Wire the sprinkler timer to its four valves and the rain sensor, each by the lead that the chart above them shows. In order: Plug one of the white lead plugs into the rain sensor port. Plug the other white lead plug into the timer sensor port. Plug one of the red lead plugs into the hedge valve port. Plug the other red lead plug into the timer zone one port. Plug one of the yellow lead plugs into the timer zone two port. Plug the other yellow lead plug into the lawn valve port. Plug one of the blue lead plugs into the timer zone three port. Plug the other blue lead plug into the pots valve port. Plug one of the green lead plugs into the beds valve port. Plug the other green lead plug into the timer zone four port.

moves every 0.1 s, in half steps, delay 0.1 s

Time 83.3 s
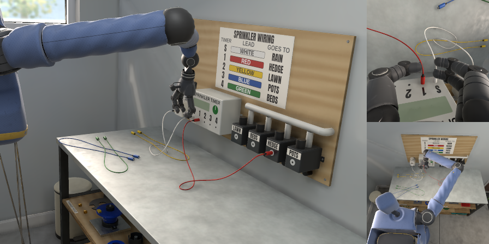C516 R503623704493598520449479583024t500476658i515523660m485522660e494517583

R427494567495466498500
R440496576495464498500e489486591
R451496575496464497500e485484589
R455494570498464496500e483488585
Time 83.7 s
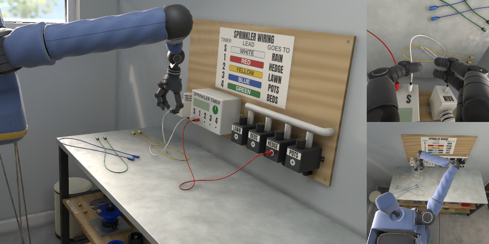C516 R489623718491598515429483568024t500476658i515523660m485522660e491514602

R455494566498464496500e481488582
R455496566500464496500
R456496568500466496500
R458496567499466494500
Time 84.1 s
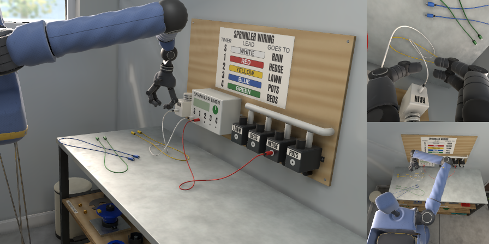C516 R480622732490599511413486546024t500476658i515523660m485522660e487511619

R460496566499464494500
R458496562500464496500e468490577
R460494561500466496500e464486575
R460494561502466495500e463488573
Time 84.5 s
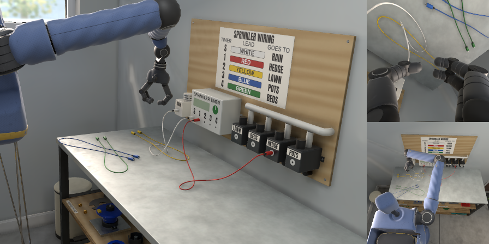C516 R472622747490599508403489522024t500476658i515523660m485522660e479507636

R458496562502464495500
R459498564502464495500
R457496565502464495500
R457496565502466495500
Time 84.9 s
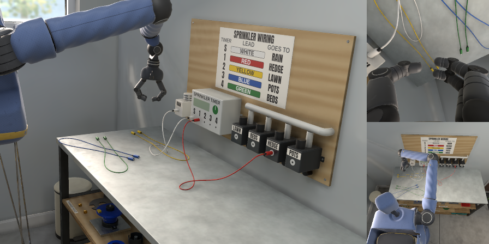C516 R464622760492599506400492495024t500476658i515523660m485522660e471505651

R458496567502466495500
R456496568503464496500e446494570
R454496569504464495500
R453500571504466495500
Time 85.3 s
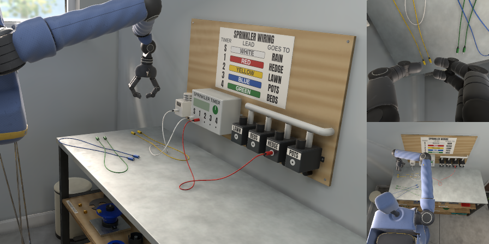C516 R455621775493600505405495468024t500476658i515523660m485522660e459503665

R456514568504468495500
R461530560503470496500
R469548545503474496500
R479564529503478496500
